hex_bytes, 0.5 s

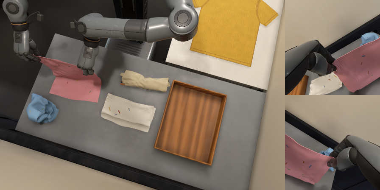R -478 898 357, 13 97 -21, -23 -17 -96, 0, tips 17 39 124, 24 52 125, 6 48 125, -13 47 121. L -254 902 306, -15 98 -15, 22 18 96, 0, tips 14 -42 123, 24 -48 124, 6 -51 125, -13 -48 121. Base. Camera 1165, 0 98 20, 100 0 0

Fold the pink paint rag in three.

7CD8BF94F80B80D7A8FFF8008008008008008008008008008008008007D07859498077E17A4FFF800800800800800800800800800800800800800800800
